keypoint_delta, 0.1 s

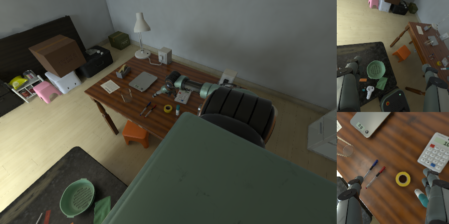R -24 690 660, -22 90 38, 97 14 22, 126, tips 0 -75 146, 12 74 147, -12 74 147. L -632 506 28, -8 71 70, 77 -40 50, 126, tips 0 75 145, 12 -74 147, -12 -74 147. Camera 1598, 0 80 60, 100 0 0

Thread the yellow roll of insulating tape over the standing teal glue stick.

R504517499509512486502490519t500500500i500500500 L500500500500500500500500500
